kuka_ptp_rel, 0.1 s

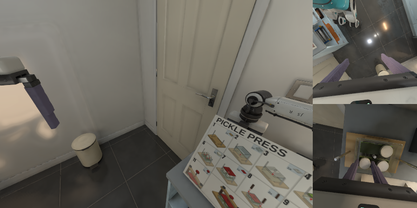R joints 91 51 -97 73 -88 84 71, 544 -377 73, 0 0 -100, -75 -66 0, 47. L joints 149 66 -117 105 -61 111 -124, 360 356 332, 0 0 -100, -29 96 0, 128. Torso joints 392. Base. Camera 160 3 525, 86 3 -51, 3 -100 0

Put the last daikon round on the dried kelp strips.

R: PTP_REL {A1 0.66, A2 0.11, A3 0.23, A4 0.19, A5 0.15, A6 0.82, A7 0.07}
